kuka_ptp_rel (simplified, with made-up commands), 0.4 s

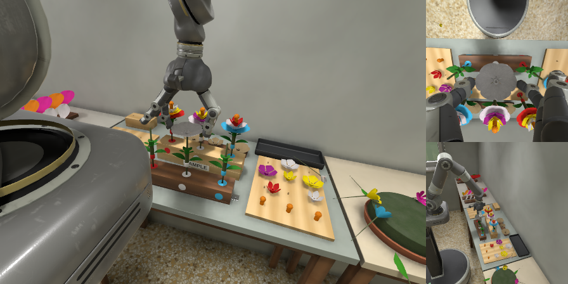R joints 31 20 31 131 -26 38 -86, 454 -17 213, 0 2 -100, 3 100 2, 88, tips 0 -59 176, 30 112 167, 0 53 178, -30 112 166. Torso joints 841. Base. Camera -23 -204 451, 85 19 -49, 27 -96 8

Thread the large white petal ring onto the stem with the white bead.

PTP_REL {A1 -1.73, A2 2.64, A3 -1.94, A4 0.29, A5 -1.75, A6 -3.13, A7 2.97}
GRIP(73.5)
